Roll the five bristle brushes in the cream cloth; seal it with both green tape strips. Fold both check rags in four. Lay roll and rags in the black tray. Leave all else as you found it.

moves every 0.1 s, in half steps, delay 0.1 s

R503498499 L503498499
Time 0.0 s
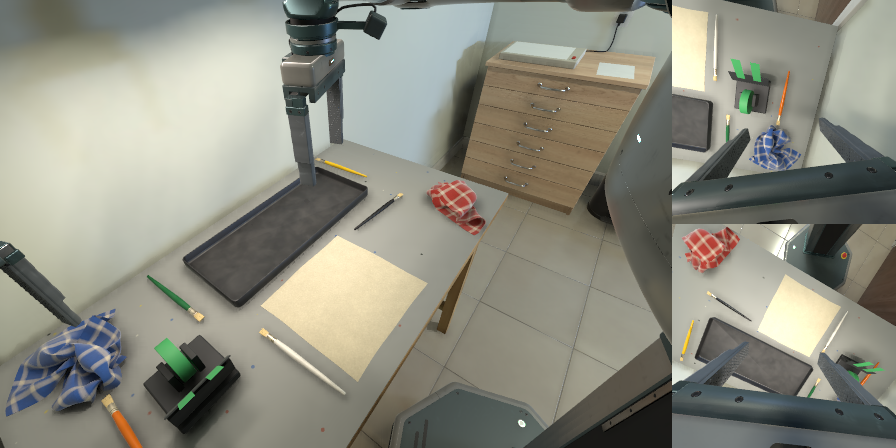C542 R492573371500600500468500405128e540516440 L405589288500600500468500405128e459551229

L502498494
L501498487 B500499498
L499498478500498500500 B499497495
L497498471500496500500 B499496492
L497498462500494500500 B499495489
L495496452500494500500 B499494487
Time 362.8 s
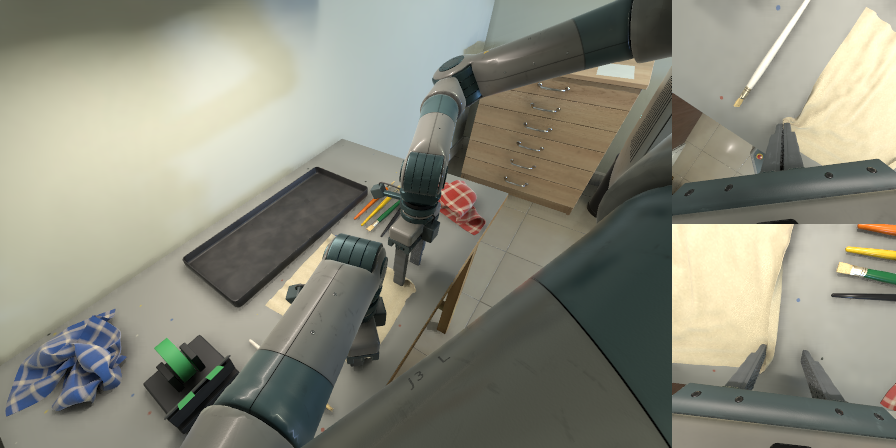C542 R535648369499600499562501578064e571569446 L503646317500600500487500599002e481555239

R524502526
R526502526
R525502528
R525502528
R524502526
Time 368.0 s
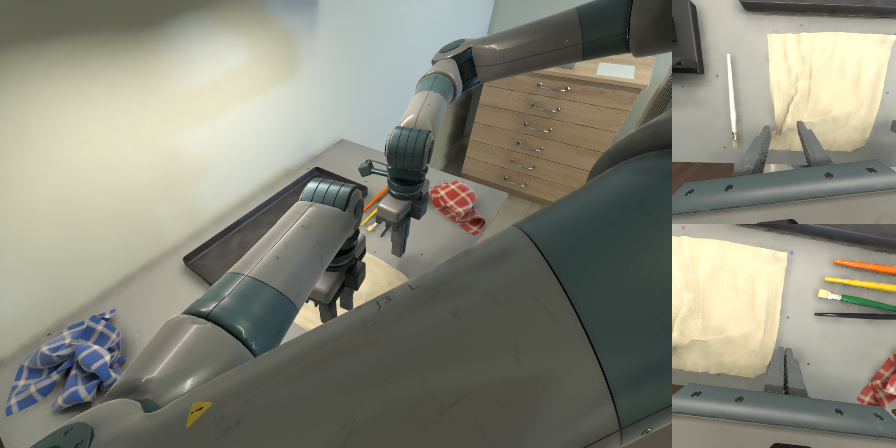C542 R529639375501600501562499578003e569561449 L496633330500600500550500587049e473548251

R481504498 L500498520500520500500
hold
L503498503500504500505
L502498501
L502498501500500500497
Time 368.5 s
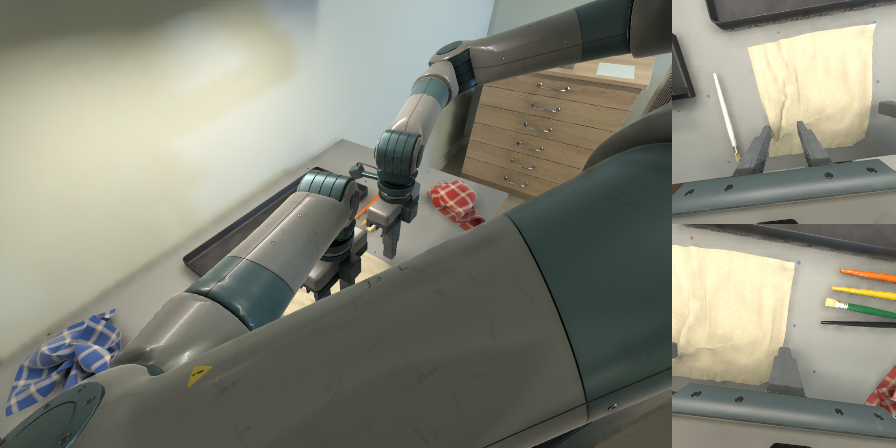C542 R525640375500600501562499578000e568561447 L495633334500600500562500578053e472549255

R502498501
hold
hold
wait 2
R502502494 L506506501499500502490
R503508488 L511514500499500502466
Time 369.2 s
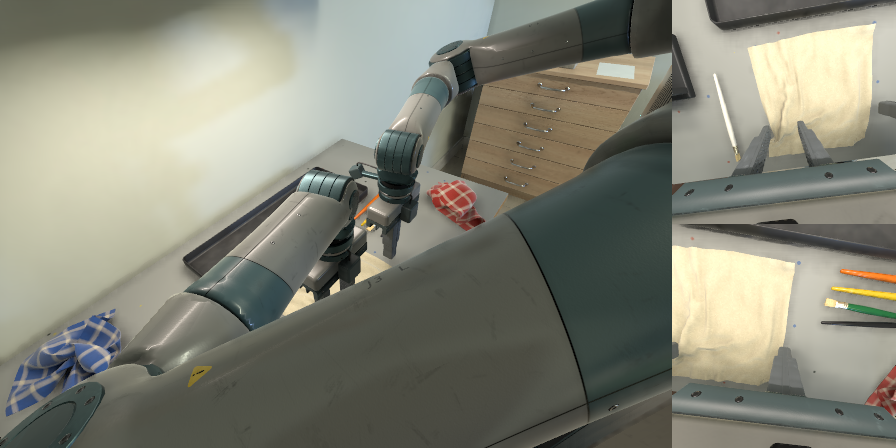C542 R525640375500600501562499578000e568561447 L495633334500600500562500578050e472549255

R502518479 L520530500
R503524473 L526544500500500500482
R502528470 L528554501
R503530473 L523556501
R503526482 L517546501
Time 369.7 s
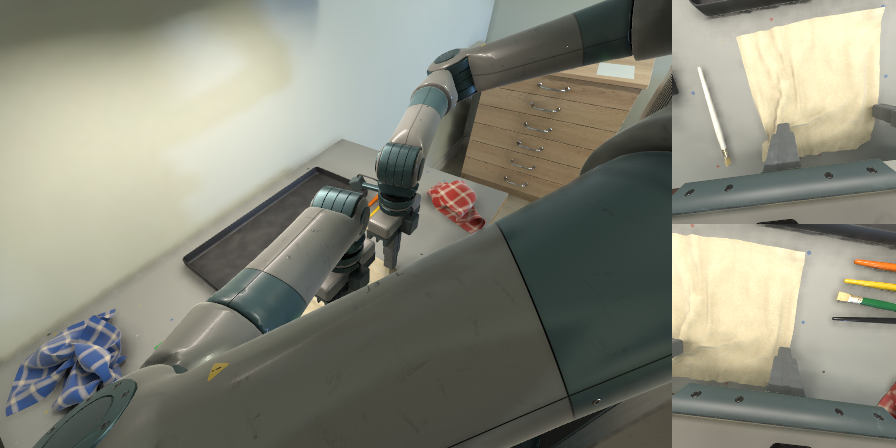C542 R525644370500600501562499578000e566564443 L499642334500600500562500578000e473553257

R504518491 L511532500
L506516501
L504506502
hold
R502500501498500499500
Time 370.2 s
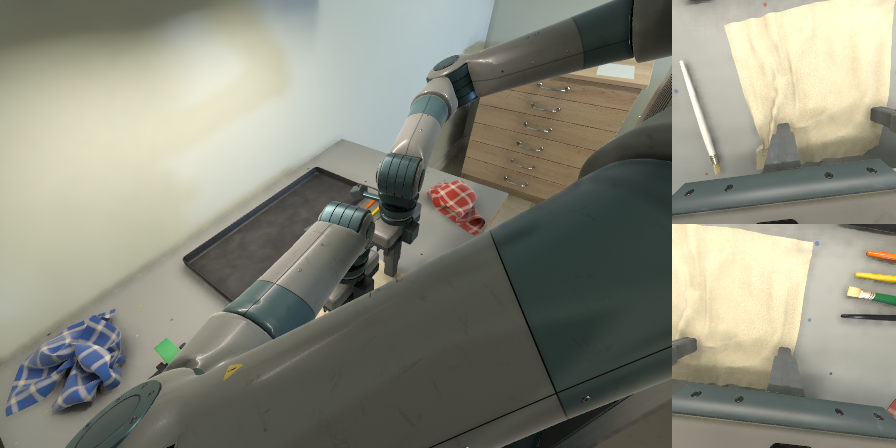C542 R525647368500600501562499578000e566567441 L501647335500600500562500578000e474557258

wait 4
R503500499
R503502499
R503504499
hold
hold
L499498497
L495500491
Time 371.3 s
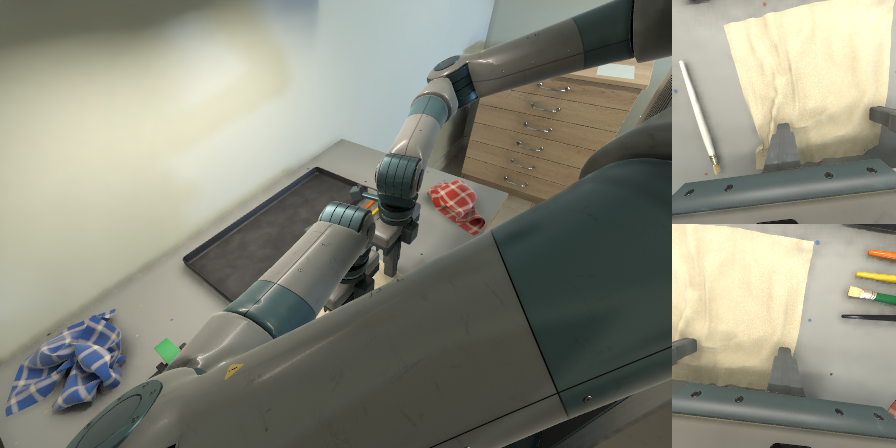C542 R525648368500600500562500578000e566567441 L501647335500600500562500578000e474557258

L489500484
L487500479
L485498478
L483498478
L483498478
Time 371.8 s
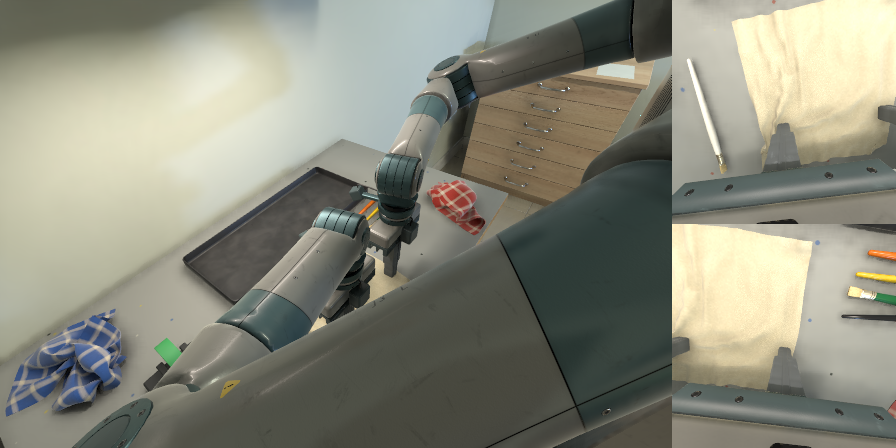C542 R525648368501600500562499578000e566567441 L498648331500600500562500578000e475556254

L482500475
L484500476
L484500476
L484500476
L483500478
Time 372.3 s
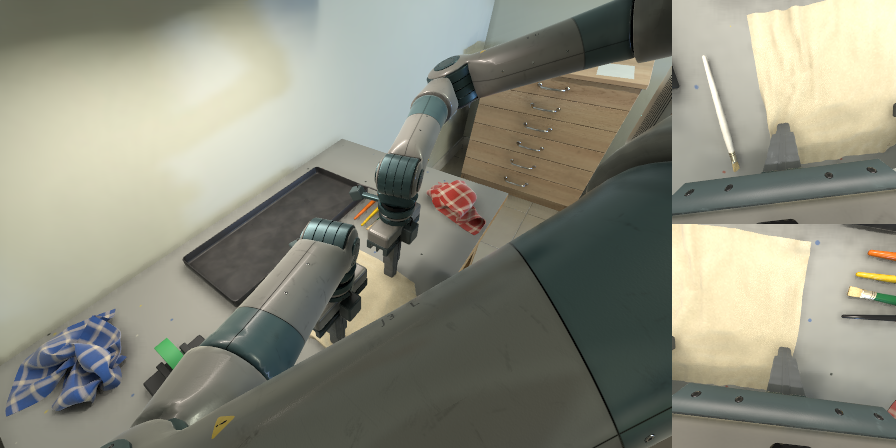C542 R525648368501600500562499578000e566567441 L494648326500600500562500578000e476553248

L482500475
L484500476
L482500475
L481500472
L482500475
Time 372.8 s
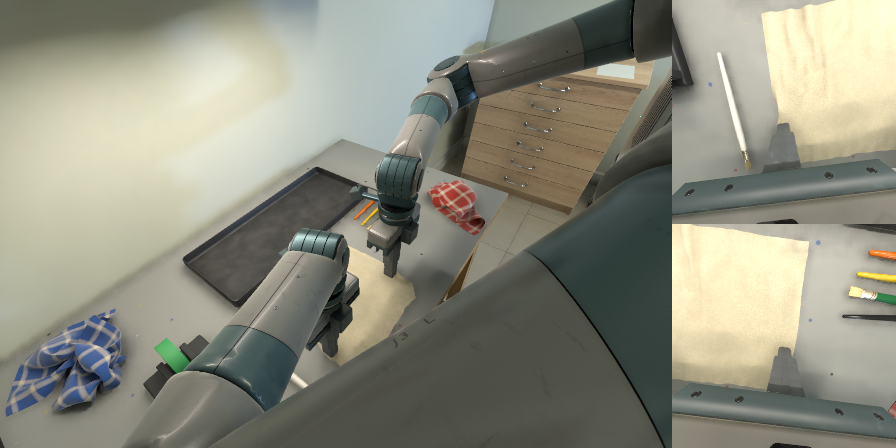C542 R525648368500600500562500578000e566567441 L491648321500600500562500578000e477550243

L485500478
L490500483
hold
hold
hold
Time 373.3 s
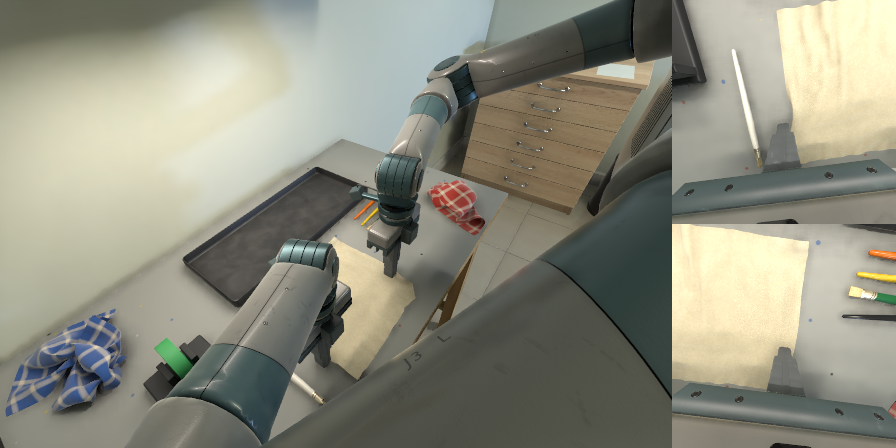C542 R525648368500600500562500578000e566567441 L488648317500600500562500578000e479548239

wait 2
L502498501
R504500502 L502494501
R504492502 L500488500
R506480502500500500514 L501476498500500500514
R506464502500500500508 L499464497500500500509
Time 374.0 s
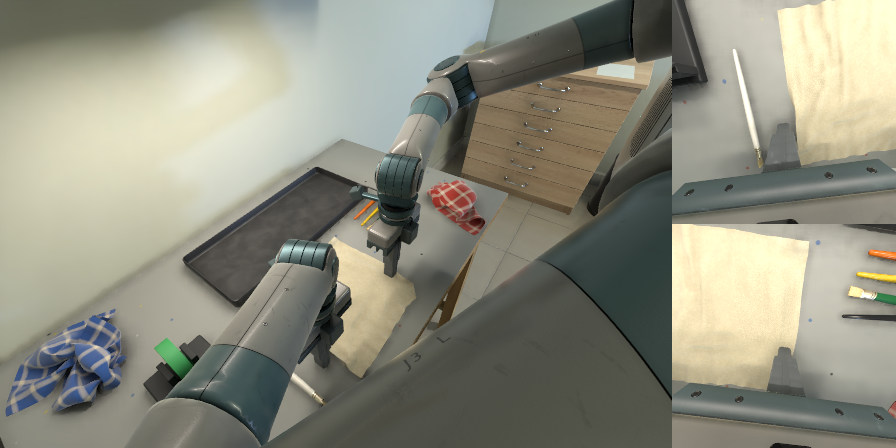C542 R525648368501600500562500578000e566567441 L488648317500600500562500578000e479548239

R506458502500500500497 L500460496
R504462502 L501464498
R501474503 L501476498
hold
hold
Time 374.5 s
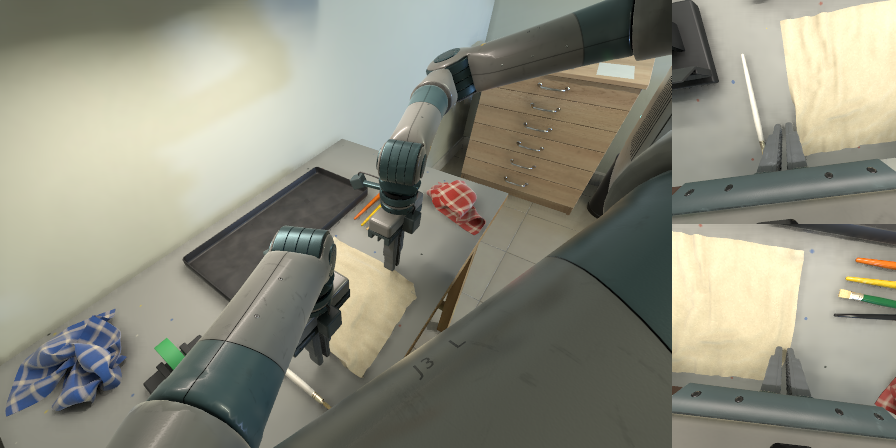C542 R525641368500600500562500578008e565564443 L487641316500600500562500578008e479545237

L502498501500500500505
hold
hold
L503498499500500500497
hold
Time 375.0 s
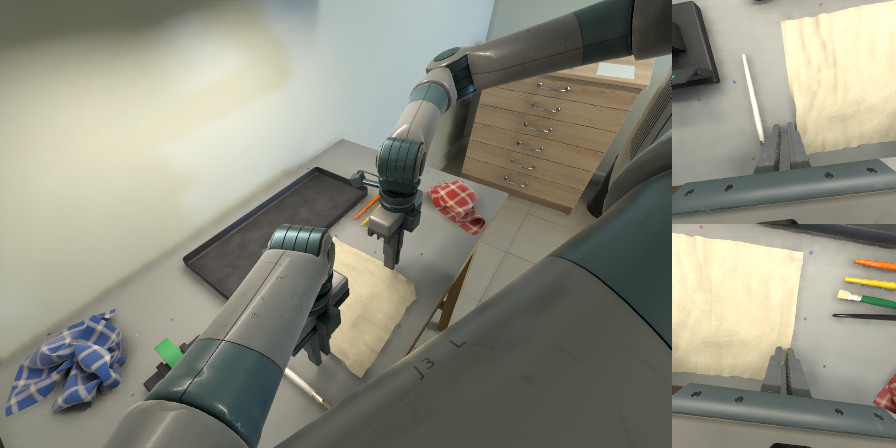C542 R525640369501600500562500578008e565563443 L487640316500600500562500578013e479545237

hold
hold
R506496507500494500500 L500494500
R508492517500488500504 L496490498499500502506
R514486532499478502500e511474531 L491484496
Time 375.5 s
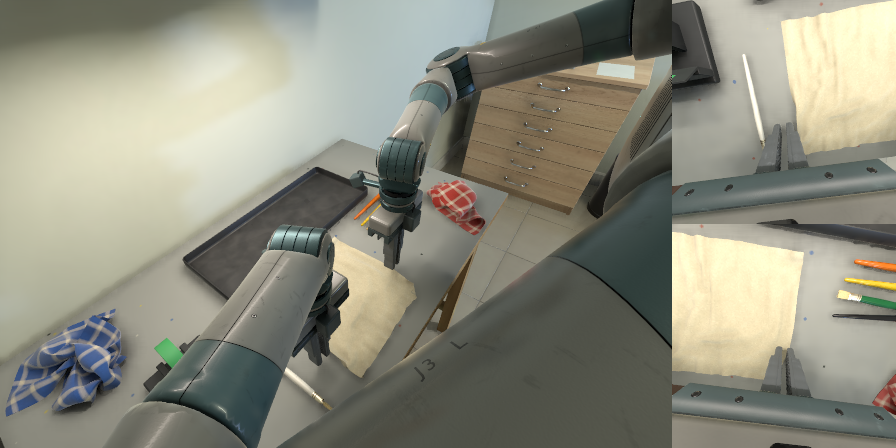C542 R526640369501600500561499579008e565563443 L487640316500600500562500578011e479545237

R517480547499468502504 L488482493502500501503
R519478556499462502500 L486480492
R520478559500458500500 L484480491500500500503
R520480559500456500500 L484480491
R519482558500456500504 L483482493
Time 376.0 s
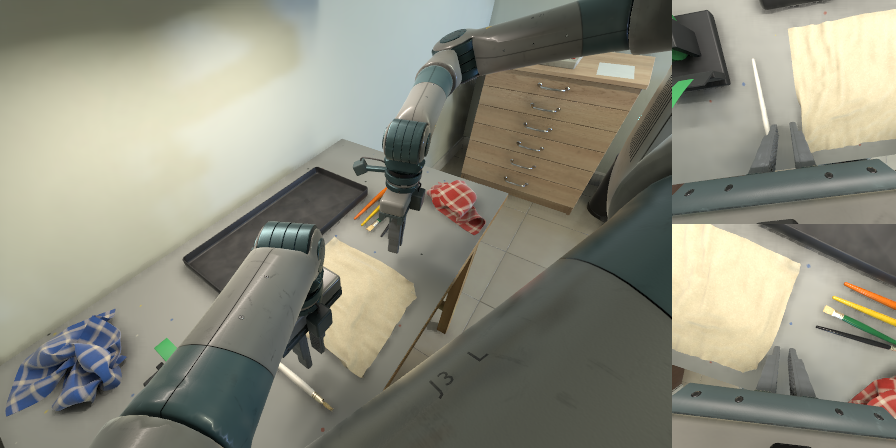C542 R529636379500600500539500592016e569557452 L483637314500600500562500578022e480542234

R519484558500456500500 L485484494
R517484557500456500500 L485486496500500500505
R515486556500456500500 L485488496
R513488556500456500503 L485490496
R513490556500456500500 L486492496
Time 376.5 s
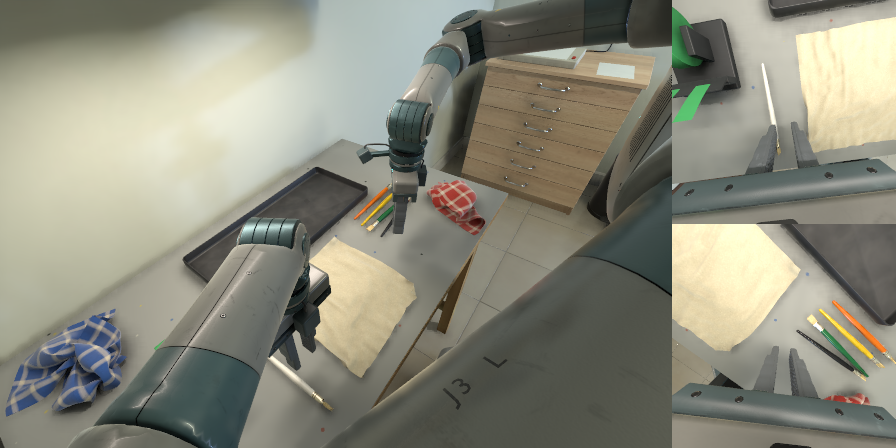C542 R532633392500600500506500600023e576550461 L479634313500600500562500578027e480540232

R514490554500456500500 L486492496
R513490551500456500500e524466526 L486494496
R512490553502456501500 L486494496499500502504
R510492552500456500500 L488496497
R510494552500456500503 L487496499
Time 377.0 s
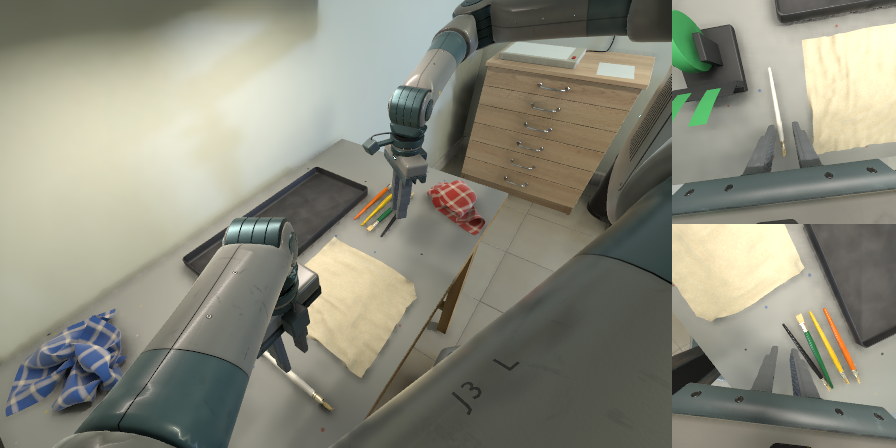C542 R534631404500600500473500596023e583543469 L476633312500600500562500578031e480539231

R509496550500456500500 L489498500
R507496549500456500500 L488498502
R507496549500458500500 L489500500
R507496544500460500500 L489500500
R507498534500468500500 L491500501
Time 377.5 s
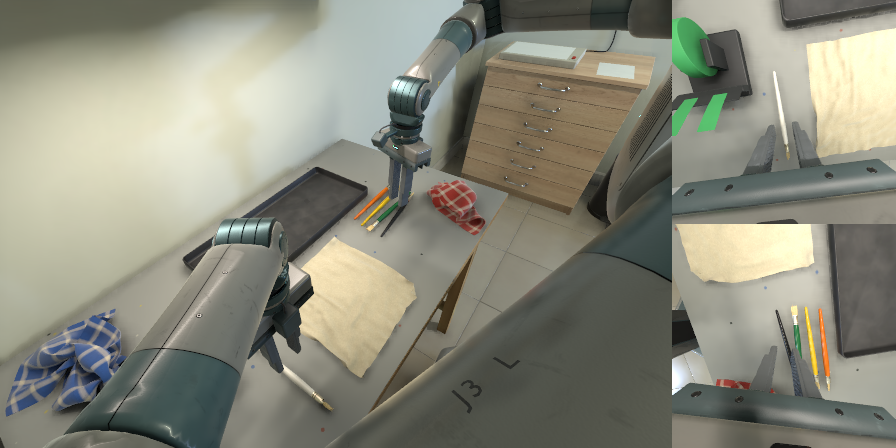C542 R535631415500600500443500582026e589538474 L473633312500600500562500578031e480539232

R505498524502476501500
R503498512
hold
hold
hold
R495500511500498500500 L503498499500496500500
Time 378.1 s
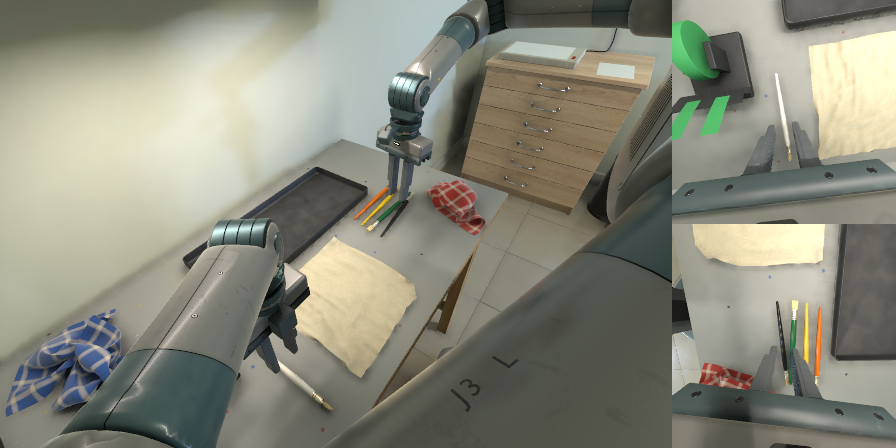C542 R535631419500600500432499574026e592536476 L472633312500600500562501578031e480539232

R488502523500494500500 L503498499500490500500
R475506542500490500500 L501498498500478500500
R465510555500486500500 L502498501502470501500
R460514561500484500500e496498498 L502498501502462501500
R464516558500484500500e494498498 L503498499500460500500
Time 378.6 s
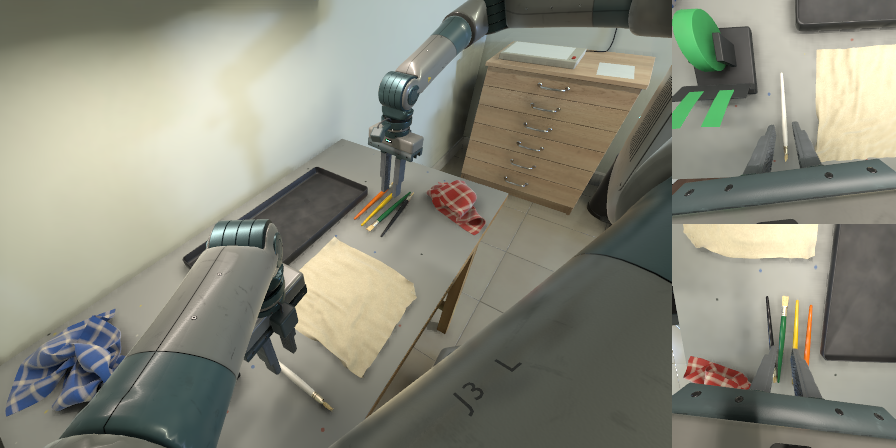C542 R530632426500600500428500569026e593536476 L472633312500600500551500586031e480539232

R470516548500488500500 L503498499500458500500
R478516536500490500500 L503498499500458500500
R485516524 L503498499500456500500
R491518516 L501498498500456500500
R494520508501498503500 L501498498500456500500
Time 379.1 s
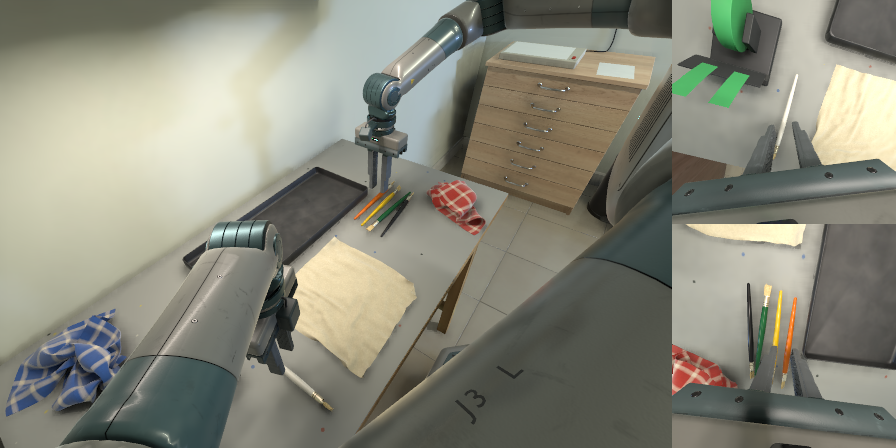C542 R524636435501600500422501563026e592536475 L472633312500600500521500598031e481539231

R497524507 L503498499500458500500
R498528504 L503498499500458500500
R498532504 L503498499500458500500e498500506
R499536502500500500500 L503496499500458500500
R501536503 L503496499500462500500
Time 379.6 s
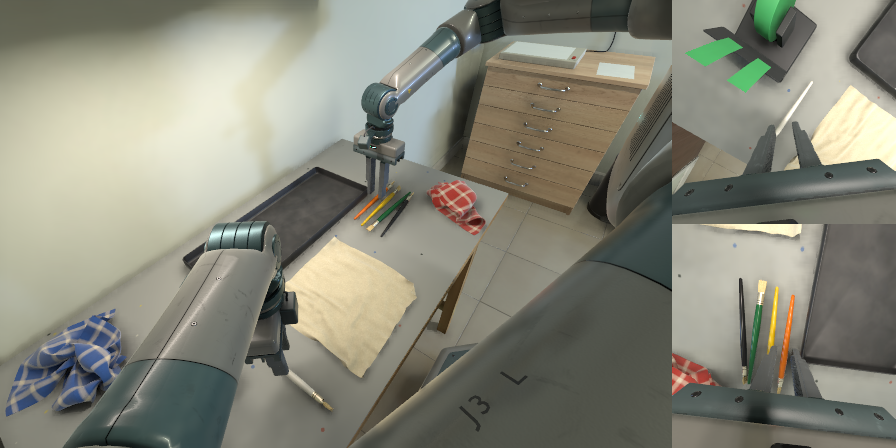C542 R523642436500600500422500562026e591540474 L471633311500600500489500599031e481540231

R502530501 L503498499500470500500
R504522502 L503498499500478500500
R504516500
hold
hold
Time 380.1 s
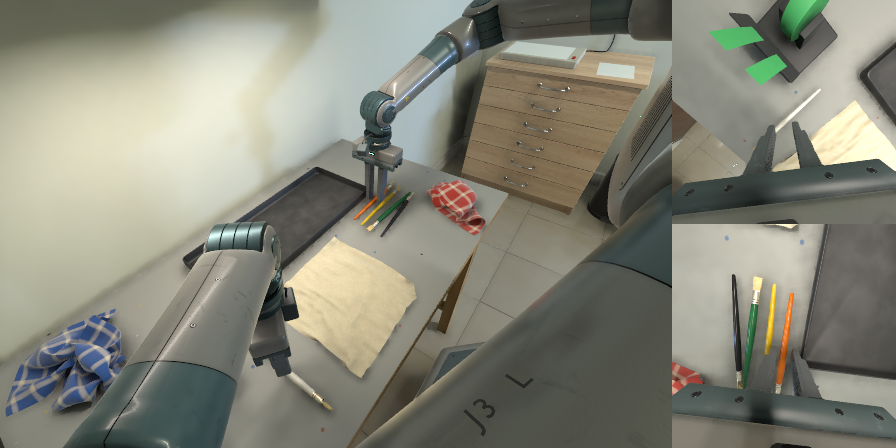C542 R522646436500600500422500562025e590543473 L472633311500600500470500596031e481540230

hold
hold
hold
hold
hold
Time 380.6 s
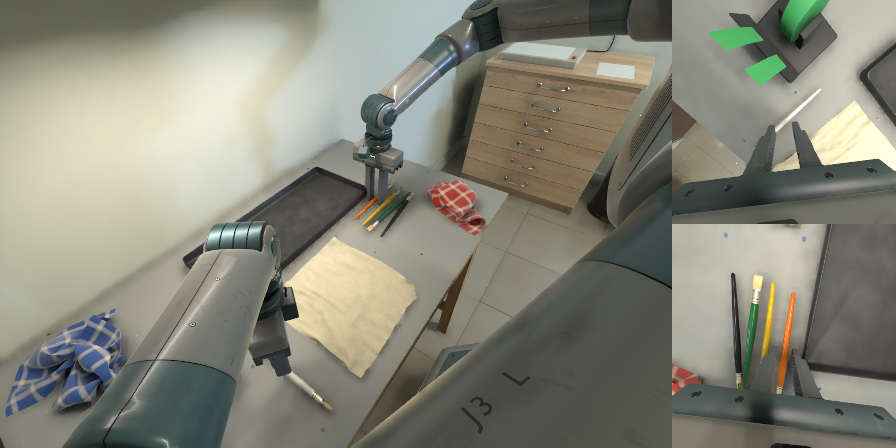C542 R522648436500600500422500562026e590544473 L471633311500600500471500596031e481540230

R502498501500498500495 L502498501499488502500
R502498501500498500488 L502498501499474502500
L502498501500464500500
R503498499500500500492 L503498499500460500500
R503496499500500500492 L503498499500460500500
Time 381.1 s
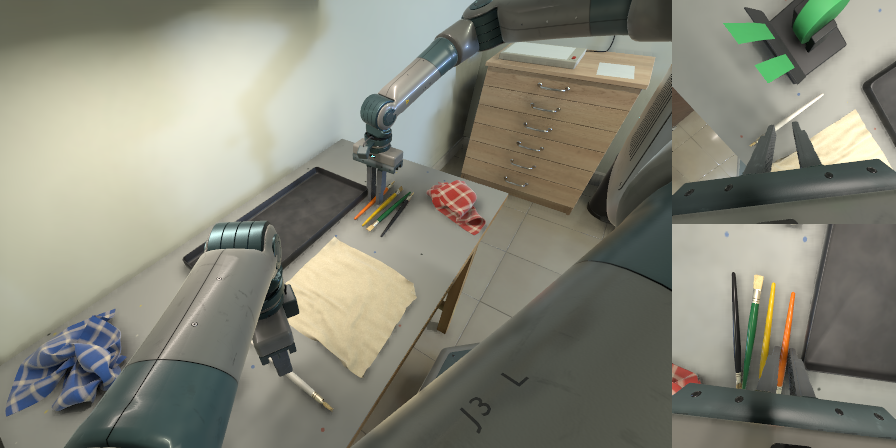C542 R522648436500600500421500562014e590544473 L471633311500600500457500590031e481540231

R503496499500500500493 L503498499500464500500
L503498499500476500500
L503498499500488500500
hold
hold
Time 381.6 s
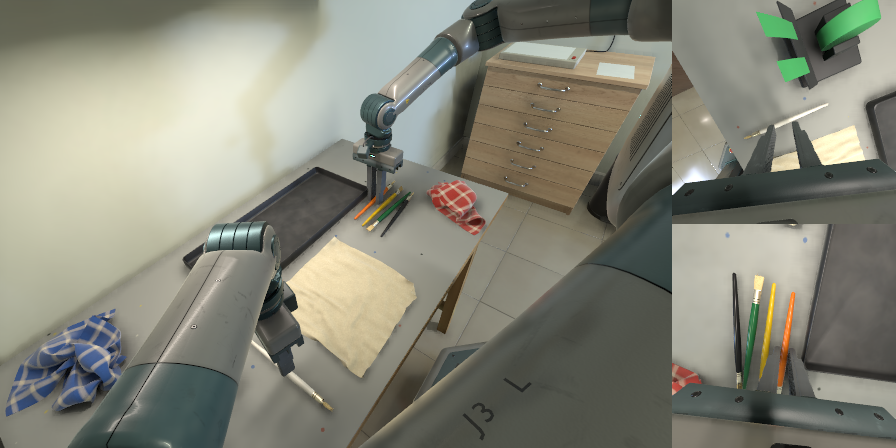C542 R522648436500600500421500562014e590544473 L471633311500600500439500580031e482540230

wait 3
R502492501 L502498501500494500500
R503486499 L502498501500488500500
R502472496 L502498501500476500500
R501464494 L503496499499468502500
R500458489 L501496498501460503500
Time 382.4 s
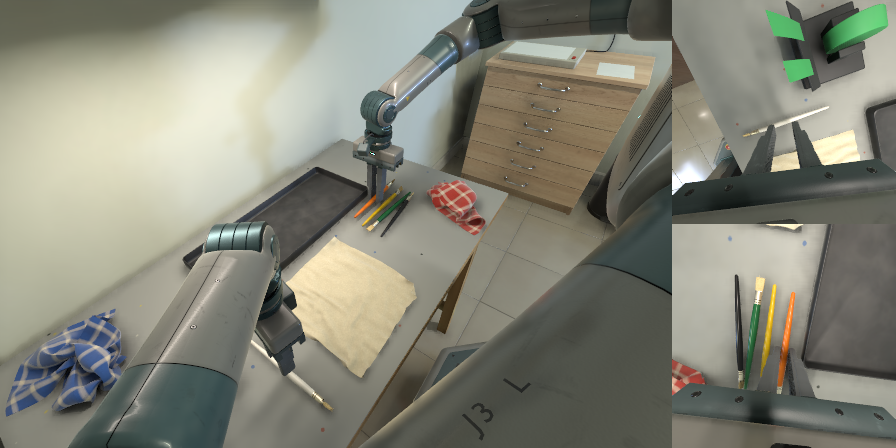C542 R522645436500600500421500562014e590543473 L471633311500600500433500574031e482541230

R499460482 L501498498502456501500
R500462476 L501498498500454500500
R496466470 L503500499500454500503e496498505
R493472460 L503498499500456500500
R490478448e467492481 L503498499500456500496
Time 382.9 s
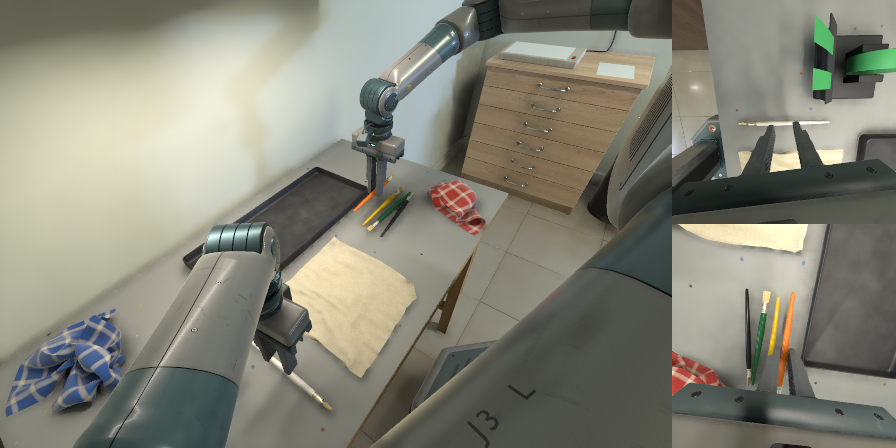C542 R521637431500600500421500562014e589538473 L471633310499600500412499548034e482541230

R481482427e452494470 L503498499500456500500
R474484408e440496461 L503500499500456500500
R469490391499498502500 L502500501500458500500
R466492383 L500498500500462500500
R463496378 L502498501500466500500
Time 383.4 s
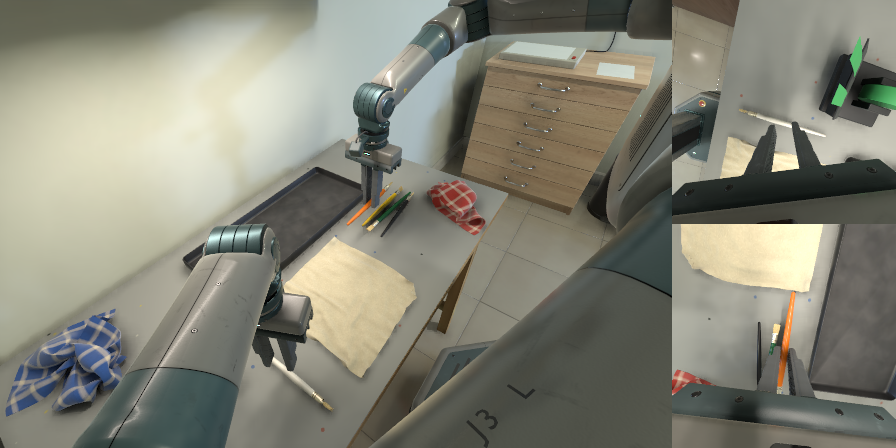C542 R517634413500600500421500561014e579537467 L471634310500600500401500517029e482541230

R464496376 L503498499500468500500
R462498375 L504498500500472500500
R462500375 L504498500500472500500
R464502376 L504498502500472500500
R464504376 L502500501500468500500
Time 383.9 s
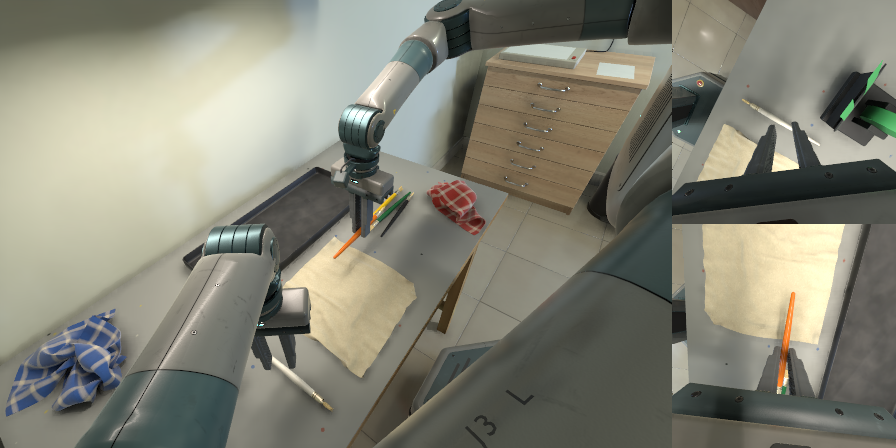C542 R508634386500600500421500561014e562541450 L471634310500600500400500493029e482541230

R465506378 L502500501500464500500
R465508385 L502500501502460501500
R470510402e455512413 L504500502502458501500
R478512425499498502500 L504500502500456500500
R486516451 L504500500500456500500
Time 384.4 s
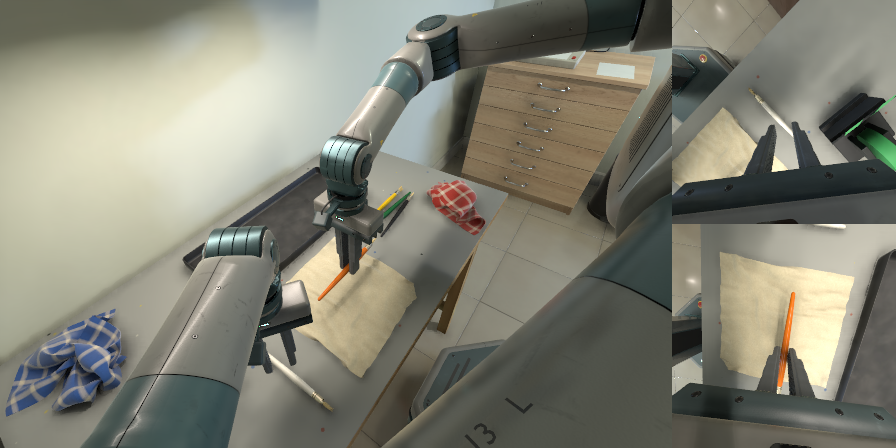C542 R501636361500600500421500561014e550545429 L471634310500600501406500465029e482542229

R494520469 L504500502500456500500
R495526481 L504500502500456500500
R497530486 L504500502500454500500
R498534488 L504500502500456500500
R501536492 L502500501500458500500
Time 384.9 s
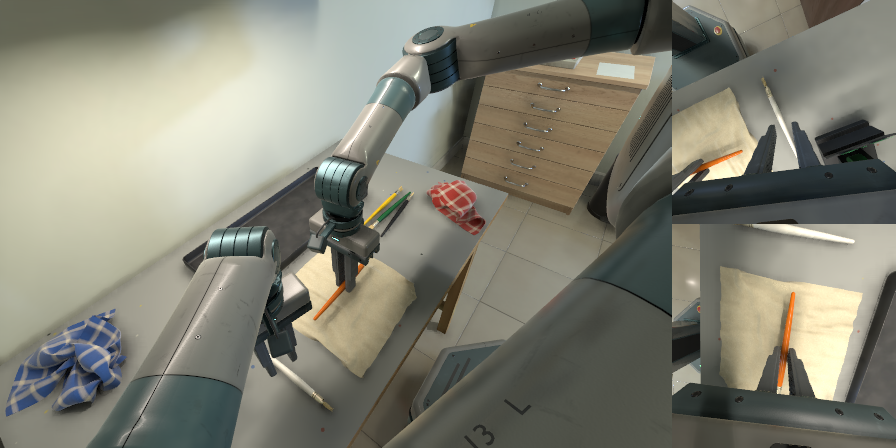C542 R499642355500600500420500561014e547548421 L471635310500600500423500436029e483543230

R502530496 L502500501500468500500
R502522501 L502500501500476500500
R502512501
hold
hold
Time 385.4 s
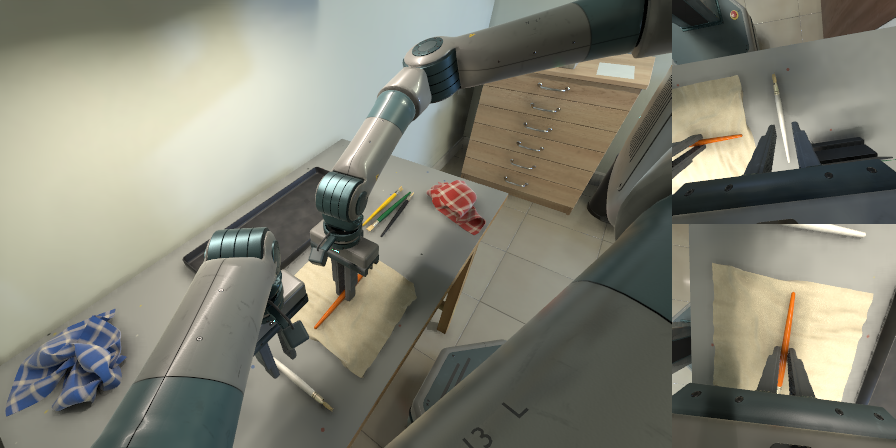C542 R499647354500600500420500561014e547552419 L471635311500600500438500422029e483544230

hold
R503498499500502500515 L504500502
R503494499500502500508 L504504502
R503478499 L506508502
R502462501 L506510502
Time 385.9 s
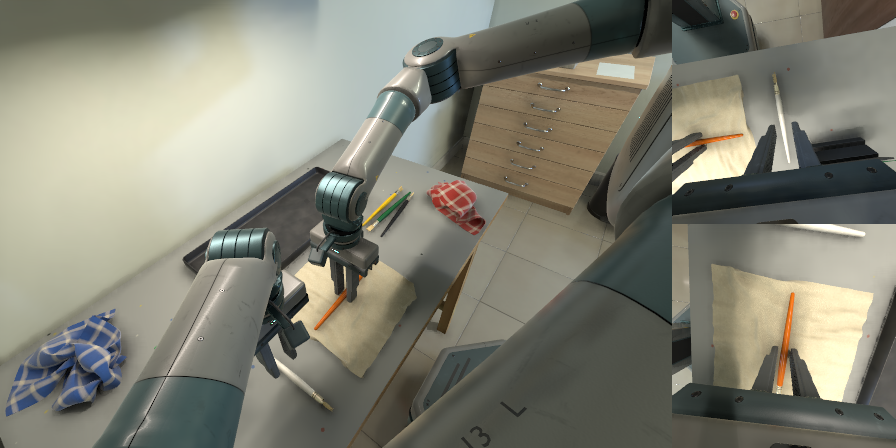C542 R499647354500600500421500561022e547553419 L471636311500600500438500422029e483544230

R504456502 L506508502499498502500
R504464502 L504506502
R502476501
R503488499500500500505
hold
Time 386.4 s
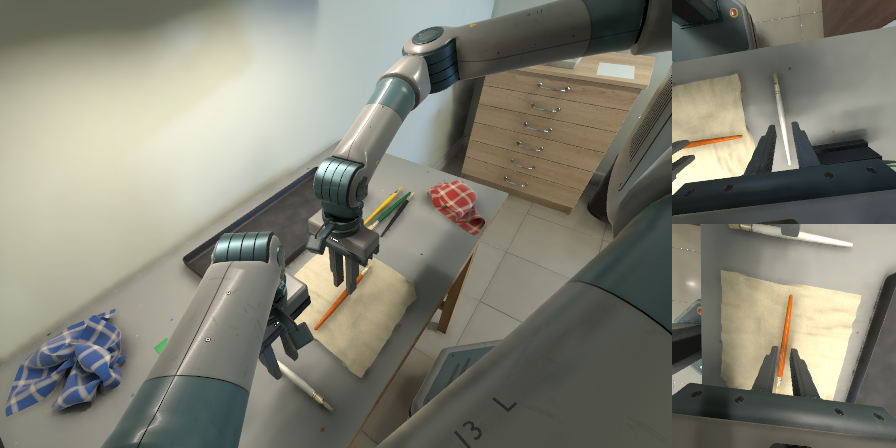C542 R499640354500600500421500561024e547548420 L472638311499600500438500421029e483545231

R504498500500500500497
hold
hold
R502498501
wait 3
R508494512
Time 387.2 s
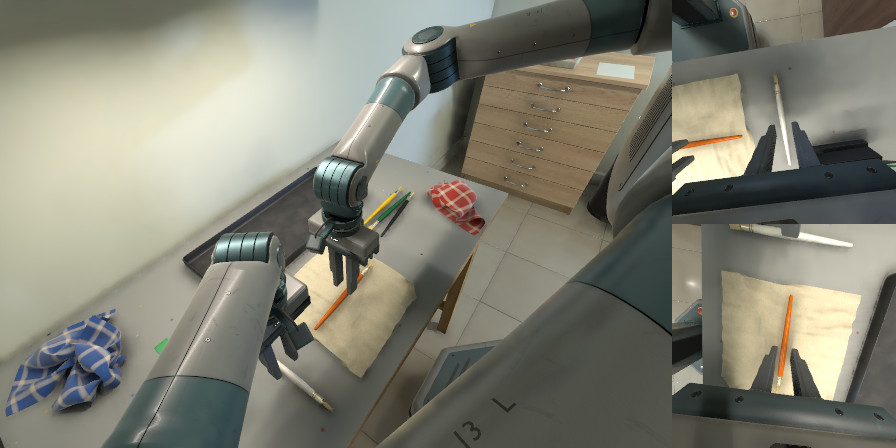C542 R499640354500600500421500561024e547548420 L472638311499600500438500421029e483545231

R514488528 L504500502
R526478557 L504502502
R535472580 L504504502
R543470601 L502506501
R547472609 L502506501
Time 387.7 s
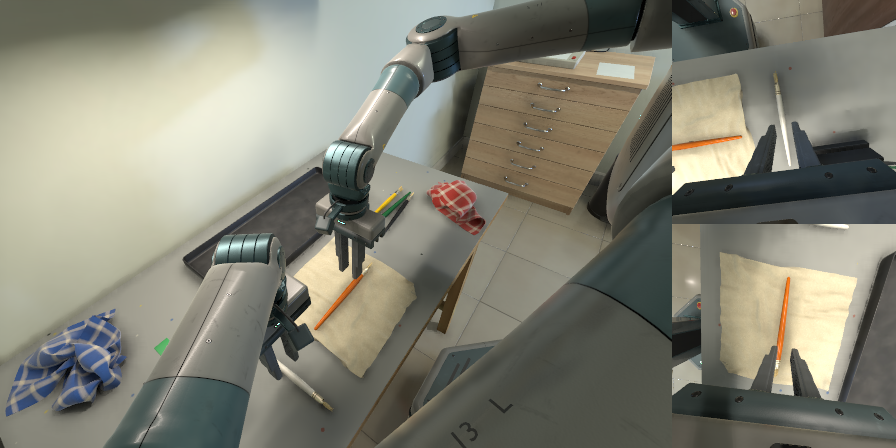C542 R503637364499600500421499561024e550546429 L472638311500600500438500421029e482546231

R549476613 L502506501
R549480615501500498505 L503506499500500500503
R549486615 L503506499
R548490616 L503506499500500500497
R548496616501500498497 L504506502
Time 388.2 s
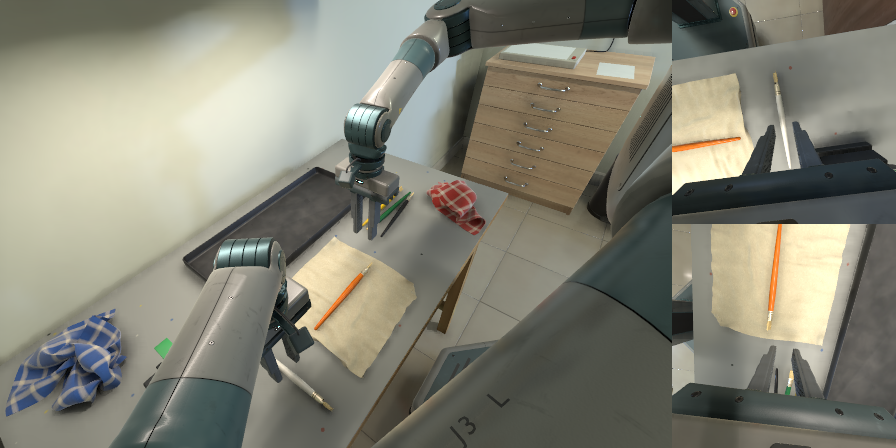C542 R512632389499600500421500561029e562540450 L472640311500600500438500421029e483546231

R550500617 L504506502
R549502615e577486568 L504506502
R548504616e581484565 L503508499
R546510616e579488558 L503510499
R544520610500500500500e576496550 L503514499500500500503
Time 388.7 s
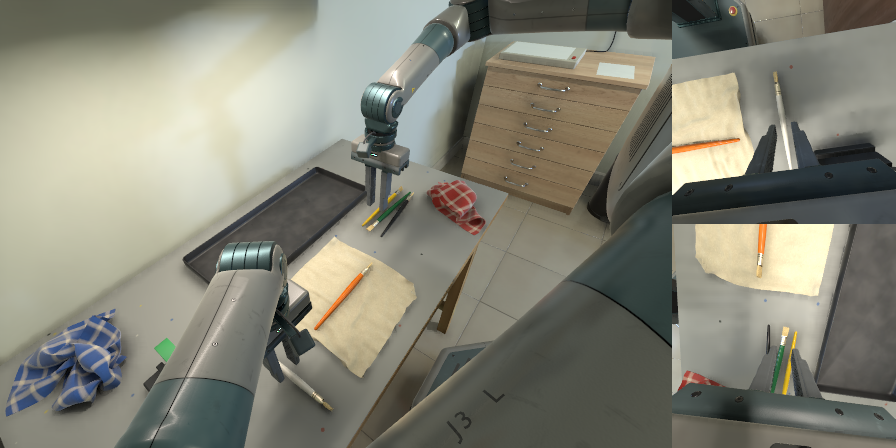C542 R522633414500600500421500561026e579537467 L472642311500600500438500421028e483547232

R534548589 L502520501
R520572559 L502526501500500500496
R509576530 L503522499
R505558513 L501514498
R503530503 L502506501
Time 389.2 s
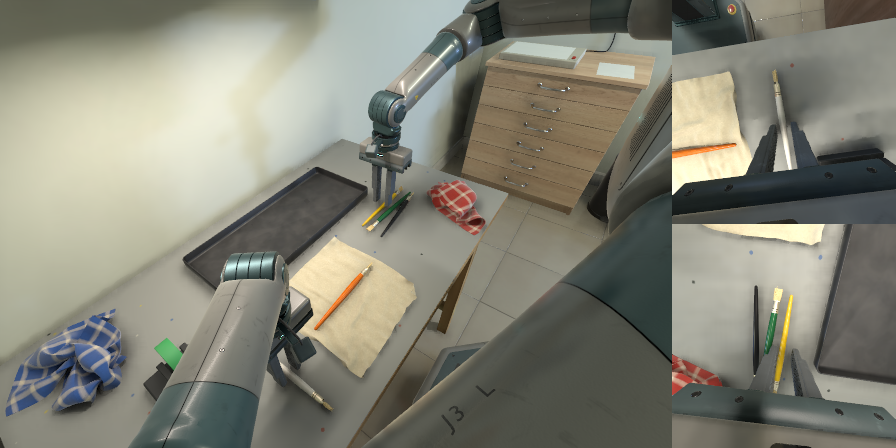C542 R526645429500600500421501561026e590541474 L472647311500600500438500421026e483549232

hold
L504498502
hold
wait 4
L500498500
hold
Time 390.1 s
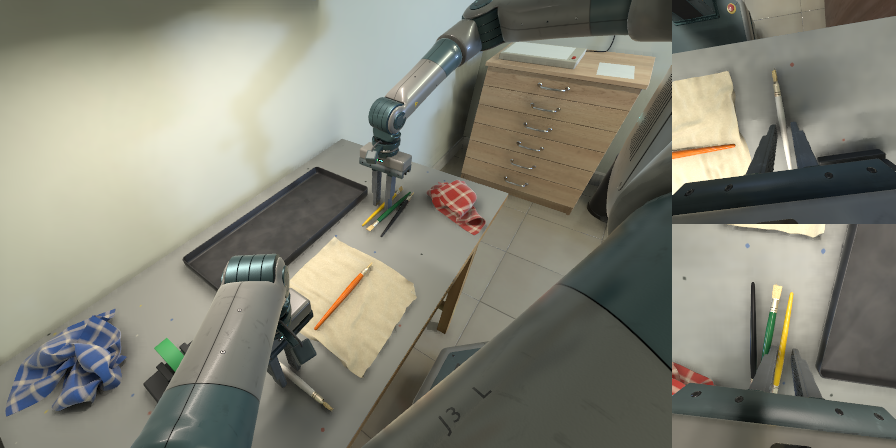C542 R527648430500600500421500561026e590544473 L472648311500600500438500421026e483550233

hold
hold
R502500501500500500483 L504496500500500500483
hold
hold
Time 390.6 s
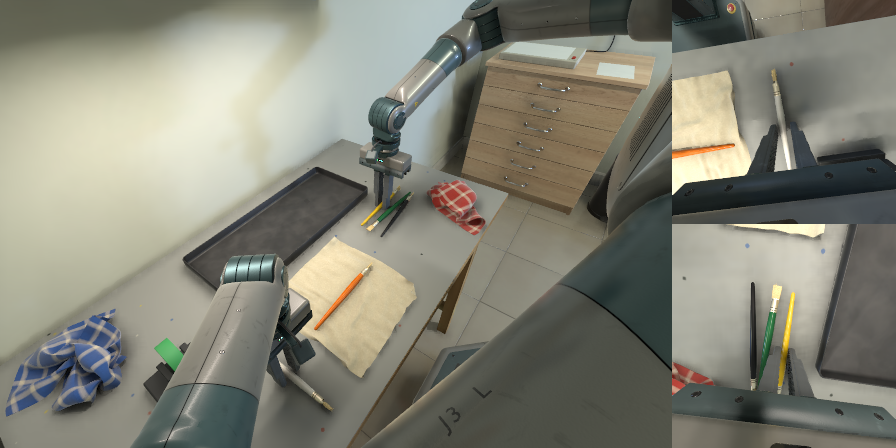C542 R527648430500600500421500561013e590544473 L472648311500600500438500421013e483550233

R502500501500500500494
hold
hold
L502498501500500500490
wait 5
R503494499 L504484502499504502500
R503486499 L504468502499508502500e494482498
R503474497 L508450508500518500500
